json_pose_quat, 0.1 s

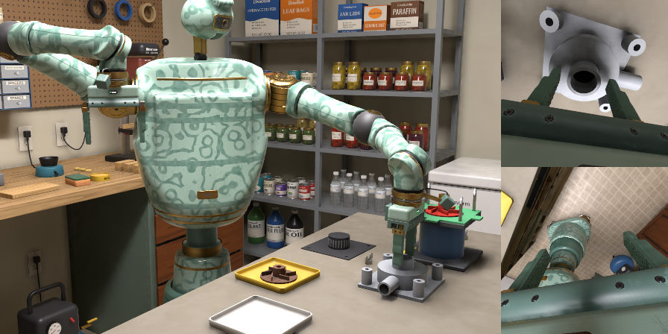R 362 -242 332, 0 0 -100, 0 -100 0, 110. L 577 387 71, -1 -1 -100, 68 -73 0, 68. Base. Camera 1687 -214 493, -96 21 -18, 22 98 0
{"right": {"position": [0.362, -0.242, 0.332], "rotation": [0.000, -1.000, 0.000, 0.000], "gripper": 0.110}, "left": {"position": [0.577, 0.387, 0.071], "rotation": [0.003, 0.931, 0.365, -0.007], "gripper": 0.068}, "base": [0.000, 0.000, 0.000]}

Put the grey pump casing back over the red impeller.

{"left": {"position": [0.576, 0.387, 0.060], "rotation": [0.003, 0.931, 0.365, -0.006]}}
